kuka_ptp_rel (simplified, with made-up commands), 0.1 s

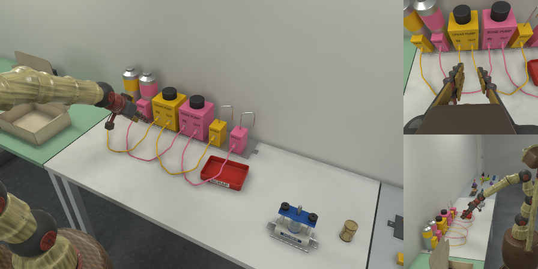R joints -5 -17 26 114 -1 15 6, 590 48 202, 65 5 -76, 2 -100 -5, 33. Torso joints 48. Base. Camera -202 -669 954, 68 38 -63, 48 -88 0

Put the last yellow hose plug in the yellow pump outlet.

PTP_REL {A1 -0.11, A2 -0.81, A3 0.07, A4 0.74, A5 -0.28, A6 -0.70, A7 0.39}
